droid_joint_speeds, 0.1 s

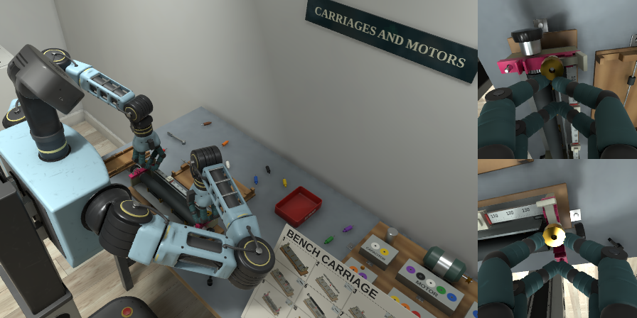R joints 58 51 -65 129 -100 102 -7, 337 -158 111, -9 2 -100, -17 -99 0, 15, tips 19 -19 130, 19 12 129, -19 5 126, -19 -4 126. L joints 101 53 -109 128 -90 72 67, 361 128 114, 1 -10 -99, 99 -12 2, 2, tips 17 2 124, 19 -16 131, -19 -3 127, -19 6 128. Torso joints 701. Base. Camera -158 -775 1039, 54 52 -66, 71 -71 3

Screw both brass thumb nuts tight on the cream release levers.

[-0.01, 0.04, 0.01, 0.01, 0.01, -0.02, -0.03, 1.00, 0.000, 0.000, 0.000, 0.000, 0.000, 0.000, 0.000, 0.000, 0.000, 0.000, 0.000, 0.000, -0.01, -0.04, 0.02, -0.01, 0.00, 0.02, 0.03, 1.00, 0.000, 0.000, 0.000, 0.000, 0.000, 0.000, 0.000, 0.000, 0.000, 0.000, 0.000, 0.000, 0.000, 0.000, 0.001, 0.01]
